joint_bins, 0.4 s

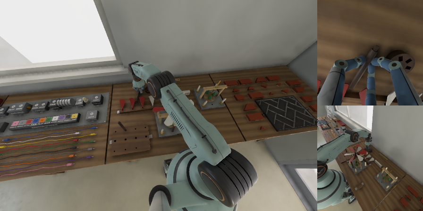R joints -23 74 41 -2 61 133, 635 273 22, 1 0 -100, -32 -95 -1, 11, tips 0 -21 147, 10 6 144, -4 6 146. Torso joints 318. Base. Camera 35 200 754, 51 -7 -86, -15 -99 0

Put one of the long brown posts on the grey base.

129 113 139 128 131 127 0 128 128 128 128 128 128 128 128 128 128 128 128 128
